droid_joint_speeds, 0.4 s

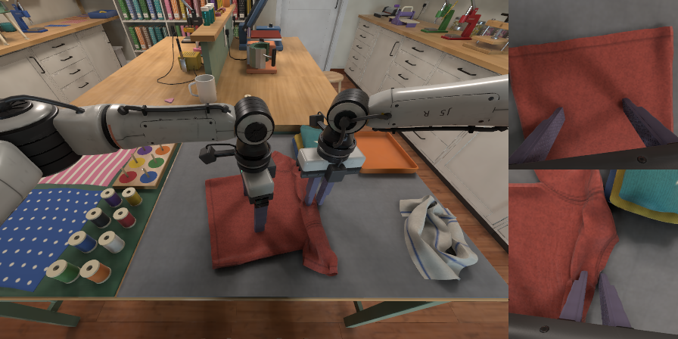R joints 109 36 -117 104 -78 71 56, 448 -162 836, 0 0 -100, 11 -99 0, 21. L joints 89 14 -92 95 89 -88 6, 422 2 834, 0 0 -100, 97 26 0, 101. Torso joints 287. Base. Head 0 46. Camera 150 0 1258, 70 0 -72, 0 -100 0

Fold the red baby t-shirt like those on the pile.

[-0.01, -0.02, 0.01, 0.00, 0.00, -0.01, 0.02, 0.88, 0.00, 0.00, 0.00, 0.00, 0.00, 0.00, 0.00, 0.21, 0.000, 0.000, 0.000, 0.000, 0.00, 0.00]
